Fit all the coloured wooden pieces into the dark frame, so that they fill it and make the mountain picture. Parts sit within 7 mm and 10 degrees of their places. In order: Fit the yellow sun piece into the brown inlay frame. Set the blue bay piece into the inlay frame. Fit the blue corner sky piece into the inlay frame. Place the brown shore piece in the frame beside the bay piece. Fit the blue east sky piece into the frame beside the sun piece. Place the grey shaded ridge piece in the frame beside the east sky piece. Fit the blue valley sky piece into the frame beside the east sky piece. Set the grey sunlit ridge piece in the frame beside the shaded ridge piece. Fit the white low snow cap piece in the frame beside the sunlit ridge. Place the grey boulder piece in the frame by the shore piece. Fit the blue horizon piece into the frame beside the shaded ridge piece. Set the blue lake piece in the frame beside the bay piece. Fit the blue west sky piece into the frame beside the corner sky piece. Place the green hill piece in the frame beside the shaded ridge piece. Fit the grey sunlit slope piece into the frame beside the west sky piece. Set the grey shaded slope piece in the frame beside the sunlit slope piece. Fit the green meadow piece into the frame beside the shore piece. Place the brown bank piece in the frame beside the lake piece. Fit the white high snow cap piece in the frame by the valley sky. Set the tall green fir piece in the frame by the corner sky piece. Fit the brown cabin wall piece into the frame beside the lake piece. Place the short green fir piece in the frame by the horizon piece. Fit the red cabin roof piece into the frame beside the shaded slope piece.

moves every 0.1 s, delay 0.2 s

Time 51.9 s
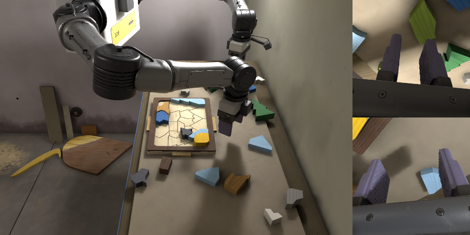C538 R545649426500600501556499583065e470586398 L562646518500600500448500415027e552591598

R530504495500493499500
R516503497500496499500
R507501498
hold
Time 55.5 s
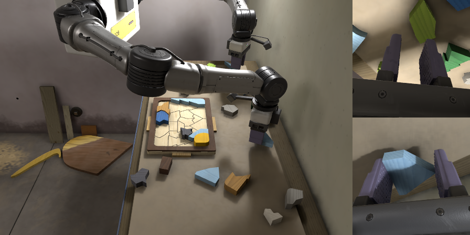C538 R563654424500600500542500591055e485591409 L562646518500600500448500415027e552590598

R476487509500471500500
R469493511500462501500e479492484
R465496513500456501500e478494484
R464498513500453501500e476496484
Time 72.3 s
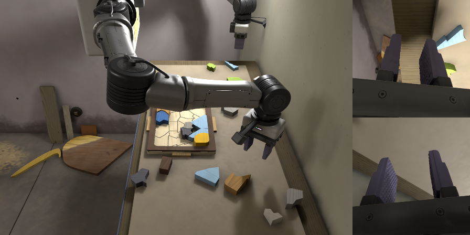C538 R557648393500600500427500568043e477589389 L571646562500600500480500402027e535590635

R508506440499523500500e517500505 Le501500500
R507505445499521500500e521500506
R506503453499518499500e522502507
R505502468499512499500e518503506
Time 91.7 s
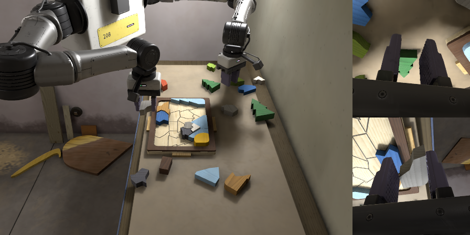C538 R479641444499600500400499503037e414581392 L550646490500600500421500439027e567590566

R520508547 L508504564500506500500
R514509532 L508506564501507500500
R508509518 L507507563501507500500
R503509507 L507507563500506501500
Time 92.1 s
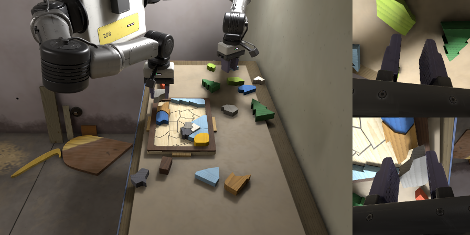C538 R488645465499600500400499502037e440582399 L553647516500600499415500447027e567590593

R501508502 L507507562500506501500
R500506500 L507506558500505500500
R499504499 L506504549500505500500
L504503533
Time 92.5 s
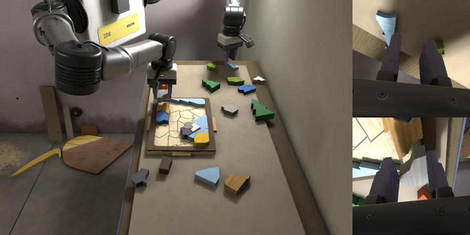C538 R490648468499600500400499502037e446585401 L557650543500600499411499455027e558591620

L503502518501502500500
L502501507
hold
hold
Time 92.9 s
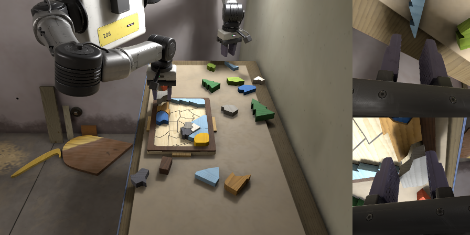C538 R489649468499600500400499502037e446585401 L558651555500600500409500459027e549591635

hold
R501500500500500499500
R502501500500501499500
hold
R501500500
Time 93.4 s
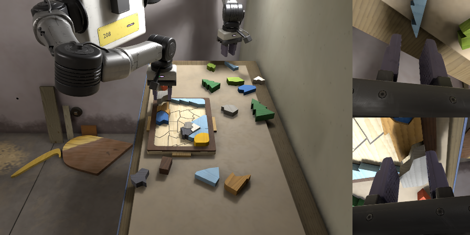C538 R490649468500600500400500502037e446585401 L558651555500600500409500459027e549591635

hold
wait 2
R500501500500499500500 L502505494
R500502500499499500500 L504511489
R500503499 L505514486500499499500e511502484
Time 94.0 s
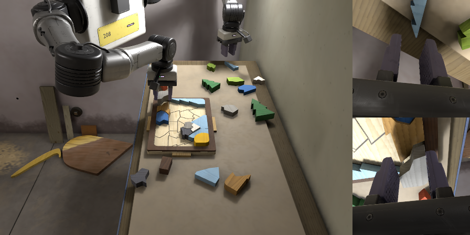C538 R490649468500600500400500503037e446586401 L558651555500600500409500459027e549591635

R500504500 L505514487e510501485
R499505500 L504512491
R500506500 L501511497
R500507500 L500509500
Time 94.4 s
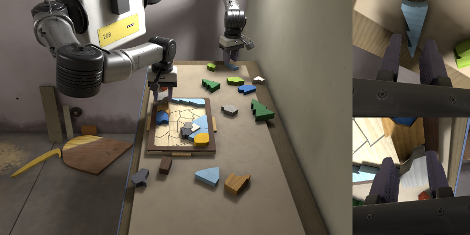C538 R490651468500600499400500502037e446586401 L561657549501600500409501458027e553592629

R500508501 L500507501
R500507500 L500505500
R500505500
L500501500
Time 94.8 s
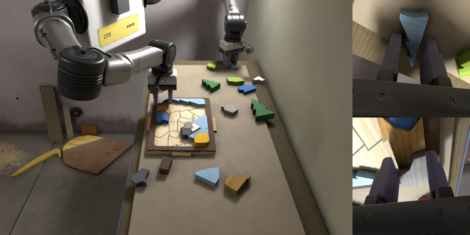C538 R490654468500600499400500502037e447588401 L561661549501600500409501458027e554593628

R500501500501500499500
hold
hold
R499500500
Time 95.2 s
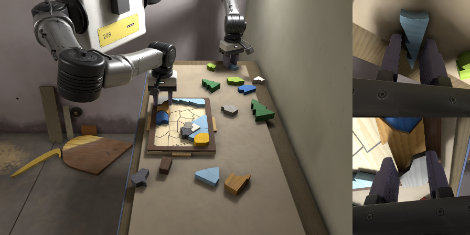C538 R490655468501600500400501502037e446589401 L561661549501600500409501458027e554593628

hold
R500500500500500500510 L500500500500500500483
R500500500500500500505
hold
hold
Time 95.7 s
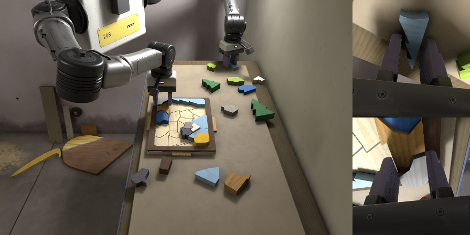C538 R490655468501600500400501502037e446590401 L561661549501600500409501458026e554593628

hold
hold
L500500500500500500494
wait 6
R500497500 L500496500
R500493500 L500491500
R500487500 L500484500
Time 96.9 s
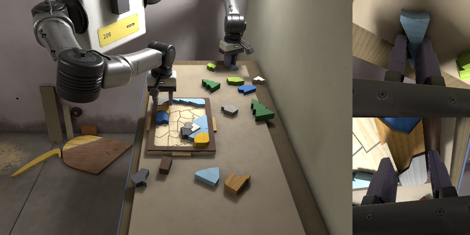C538 R490655468501600500400501502042e446590401 L561661549501600500409501458016e554593628

R500482499 L500478499
R498482496 L498475495500499500500
R494485491e488486495 L495476488500497500500
R485489480 L488481473500494500500
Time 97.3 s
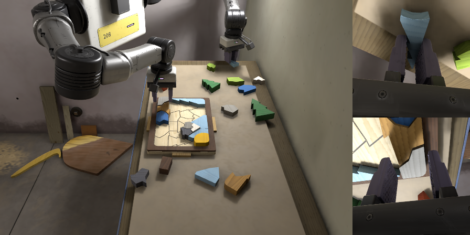C538 R490650468501600500400501502042e445587401 L561655549501600500409501458016e554592629

R477492468 L482487459500490500500e522493460
R470496458 L476492446500487501500
R467499453 L474496439500486501500
R465501451 L473499437500485500500
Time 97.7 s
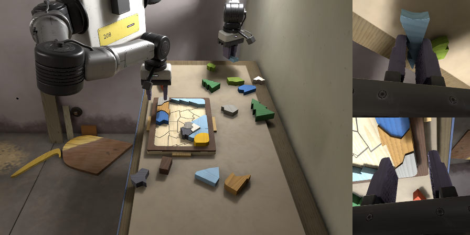C538 R484645460501600500400501502042e434582397 L556647539501600500413501450016e559589620

R465502451e430502494 L472500437500484500500
R465504451e430501499 L472500437499484500500
R465505452500500501500 L473500437499485500500
R465506452 L473500437500485500500
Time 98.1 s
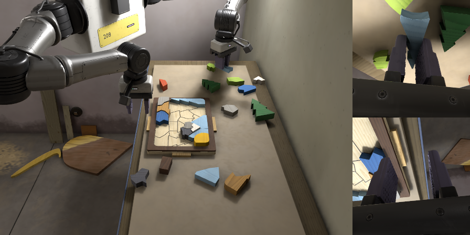C538 R470645440501600500400501502042e405583391 L545646513500600501426501433016e567589591

R466505452 L473500437500484500500e491502429
R468505456 L473500436499484500500e486501432
R473504463 L473500437499485500500e481501435
R482503475 L473500437499485500500e476501436
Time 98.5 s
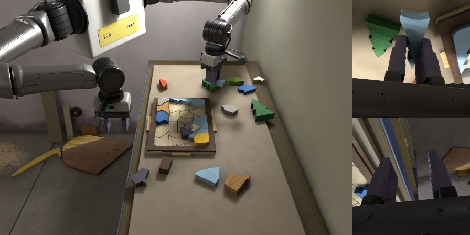C538 R455647420500600501400500502042e379586395 L533646487500600501443501418016e566591561

R490502486 L473500437499484500500
R496500494 L473500437499484500500
R499499498 L473499438499485500500
L474501437500485499500
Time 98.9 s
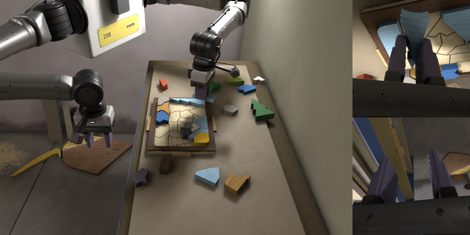C538 R447649408500600501400500502042e366588399 L522646460500600500463500407016e556592534

L475502438500485499500e451500448
L476503443499486500500
L480504451499488500500
L488507467499492499500
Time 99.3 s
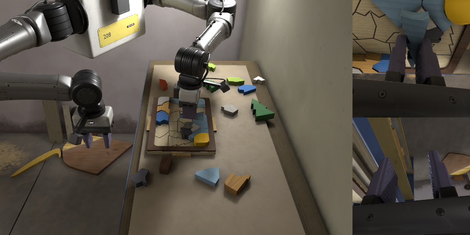C538 R446648408500600500400500502042e366588399 L510646434500600501485501401016e538593510

L494509482499496499500
L500510493
L501510498
L501507500
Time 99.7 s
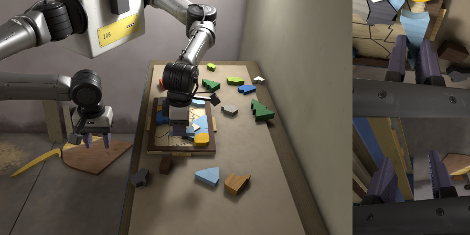C538 R446648408500600500400500502042e366588399 L503649419500600500497500400016e522595498

L501504500
L501502500500499500500
hold
hold
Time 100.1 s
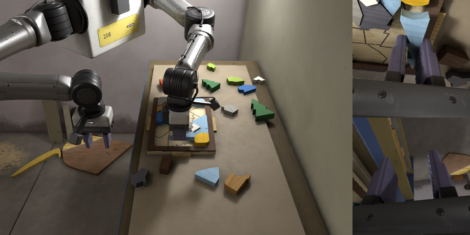C538 R446648408500600500400500502042e366588399 L503651419500600500497500400016e521597498

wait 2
L500501500
L500503500
L500505500
L500507500
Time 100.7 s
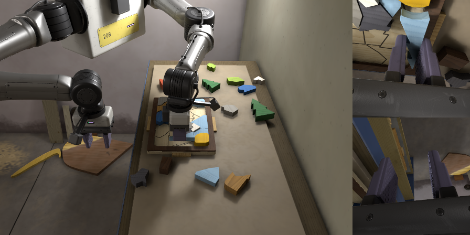C538 R446648408500600500400500502042e366588399 L503652419500600500498500400016e521597498

L500508500
L500508500
L501507500
L501507500
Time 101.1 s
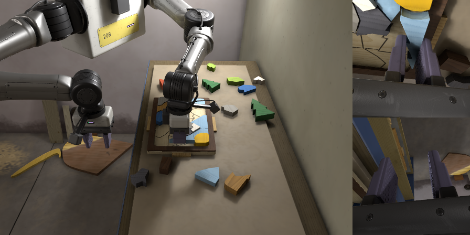C538 R446648408500600500400500502042e366588399 L503655418500600500498500400016e520599498

L500506500
L500504500
L500502499
hold
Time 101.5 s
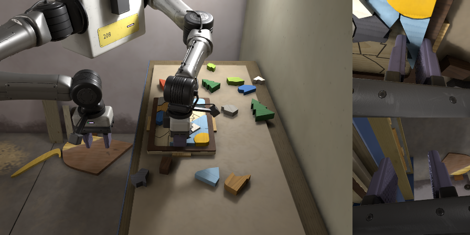C538 R446648408500600500400500502042e366588399 L503658418500600500498500400016e520601498

hold
hold
L500500499500500500510
L500500499500500500505
hold
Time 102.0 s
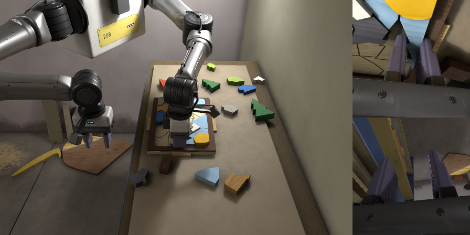C538 R446648408500600500400500502042e366588399 L504658418500600500498500400016e519601498

hold
L500500500
hold
hold
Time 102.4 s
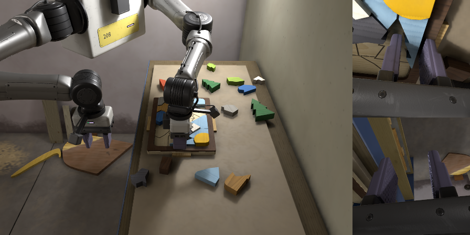C538 R446648408500600500400500502042e366588399 L504658418500600500498500400022e519601497

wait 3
R500500500500500500525 L500497500
R500499500 L500492500
L500486500
R501498500 L501482501500500500532
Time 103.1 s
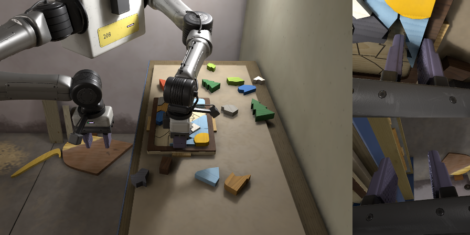C538 R446648408500600500400500502042e366588399 L503657418500600500498500400021e519601498

R500498500 L504482504500499500500e509486504
R500498500 L508484510500498500500
L517488523500496500500
R501499500500501500500 L527492536500494500500
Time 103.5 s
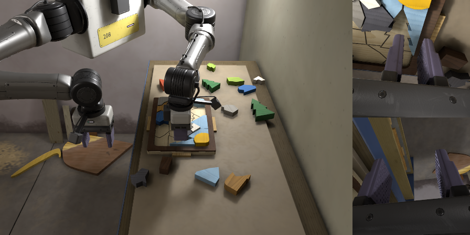C538 R446648408500600500400500502062e366588399 L505650419500600500499500400025e521597498

R506500500500504500500 L537496547500492500500
R513500498500509500500 L541499553500491501500e551498549
R528500493500520500500 L543501555501491501500e547495553
R544500489500532500500 L543501555501490500500
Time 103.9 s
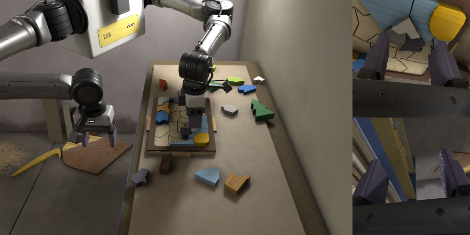C538 R448647408501600500400500506067e367588399 L516647435501600499509499400053e538594510

R558500486500541500500e558492484 L543502555501490500500
R565500484500546500500e565491488 L543502556500490500500
R567502483500549500500e567495492 L543504556500491500500
R568503483499550500500e566500497 L542506557501491500500
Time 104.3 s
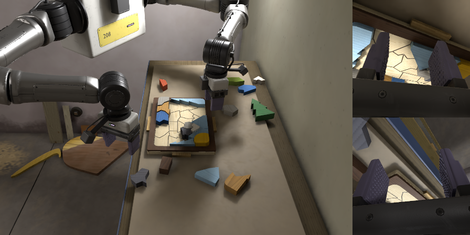C538 R467647403500600500414500552067e384586393 L534647458500600500522500403053e556592533

R568502484499550499500e566500502 L542503555501491500500
R568505483499550499500e566503507 L541507554500490501500
R567505484499550500500e567503513 L537505549500491501500
R567505484499549500500 L532504542500493500500
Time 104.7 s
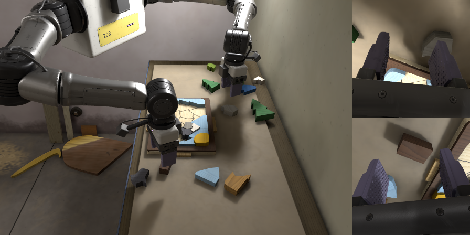C538 R496649396500600500470500595067e412584392 L552650481500600500535500406053e565592558

R561504484499544500500 L522503528501495500500
R552502486499538499500 L512500516
R535503490499526499500 L504501506500499500500
R519502494499515499500 L501501502
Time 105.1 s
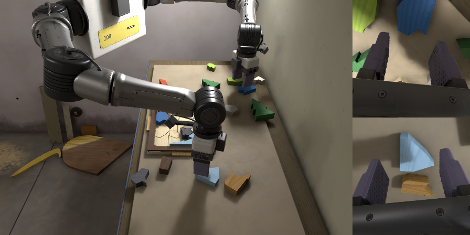C538 R522650389499600500535500594067e440587398 L564651496500600500544500410053e568594576

R507501497500507500500
R502500499500502500500
hold
hold
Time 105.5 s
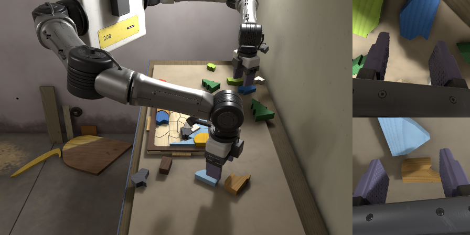C538 R530651387500600500554501584067e451589404 L564651497500600500544500410053e568594578

L504505501500499500500
L509511503500498500500
L511514504500497500500
L509514504500497500500e499503502
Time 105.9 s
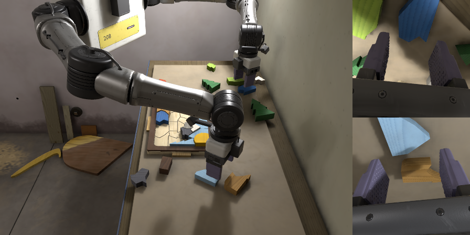C538 R530651387500600499553501584067e451589404 L565652497500600500545500411053e568594578

L506513502
R500500499 L502511500
L500510500
L499506500
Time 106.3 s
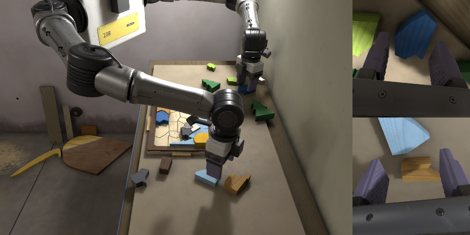C538 R530651387500600499553501585067e451588404 L569658499500600500548500412053e568596579

L500505500
hold
L500501500
L500500500500500500484
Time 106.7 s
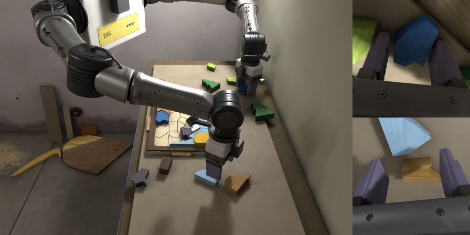C538 R530651387500600499553501585067e451588404 L569661499500600500548500412053e567598579

hold
hold
hold
hold
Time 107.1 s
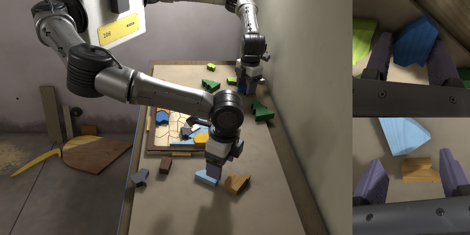C538 R530651387500600499553501585067e451588404 L569661499500600500548500412043e567598579

hold
L500500500500500500493
L500500500500500500504
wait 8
L500496500
L500491500
L500483500
L499478499
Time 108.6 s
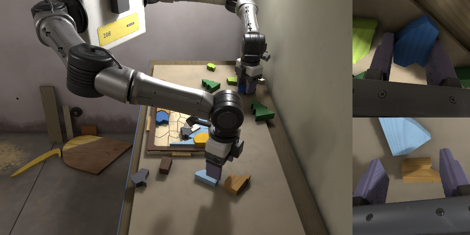C538 R529651387500600499553501585067e451588404 L569660499500600500548500412043e567598579

L496475496501503500500
L490476492501508500500
L478481482500518500500e501489483
L465486472500527500500e499491472
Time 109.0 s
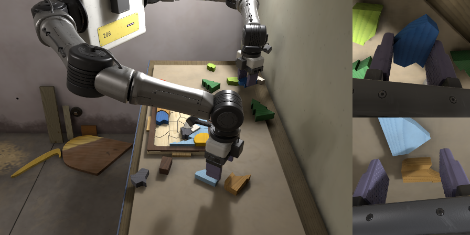C538 R530651387500600499553501585067e451588404 L567651498500600500545500411043e568594579

L454492464500534500500e497496461
L448494459500539500500e494496453
L446501458500541500500e490500447
L445499457500542501500
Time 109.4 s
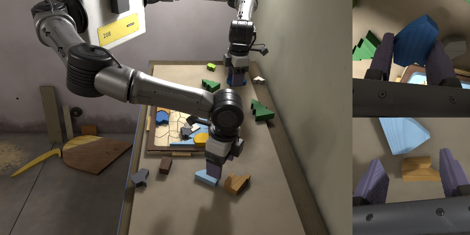C538 R530651387500600499553501585067e451588404 L552645485500600500506500400043e567590568

L446500457499542501500
L446500457499542500500
L445500458500542500500
L445500457500542500500e470498446
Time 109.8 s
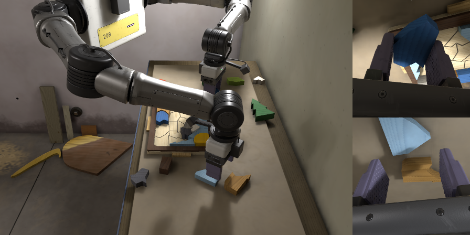C538 R530651387500600499553501585067e451588404 L526645465500600500441500419043e559591540

R500500500 L446501457499541500500
L447501458499541500500
L452503462500537501500
L459505468500532500500
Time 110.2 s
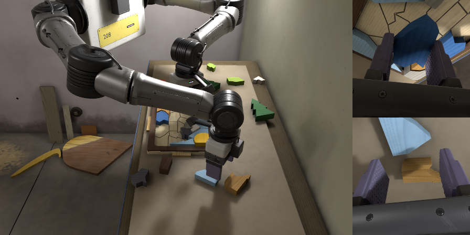C538 R530651387500600499553501585067e451589404 L506646450500600500408500460043e549591523

L472508478500522500500
L484510488499513500500
L494512495
L499512499
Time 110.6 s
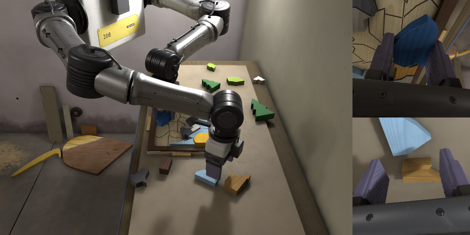C538 R529651387500600499553501585067e451589404 L491648438500600500400500499043e535594507

L500509500500500500500
L501505500
hold
hold
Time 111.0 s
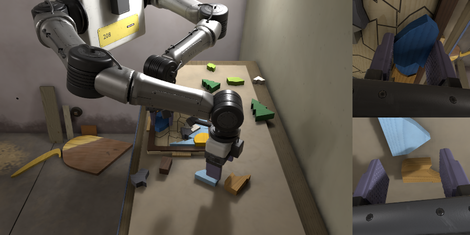C538 R530651387500600499553501585067e451589404 L490652437500600500400500502043e533597506

hold
R496506502 L500500500
R491512505 L500502500
R488515506 L500506500e499499499
R490514506 L500509500
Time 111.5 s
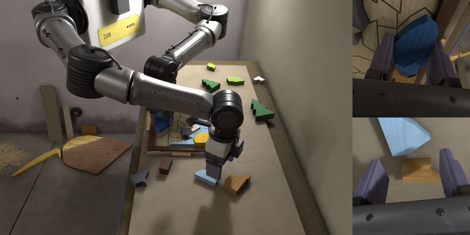C538 R529652388500600499553501585067e451589404 L490653437500600500400500502043e533597506

R494512504 L500510500
R498511501 L500510501
R500509500 L499507502
R501507500 L498504503
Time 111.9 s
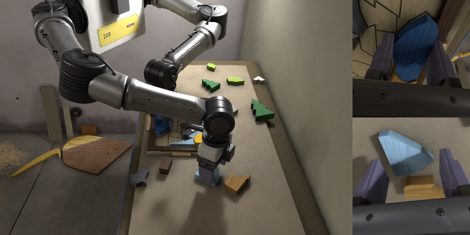C538 R525658390500600499553501585067e447591402 L490656437500600500400500502043e533598506

R500504500 L499501503
R500503500
hold
hold
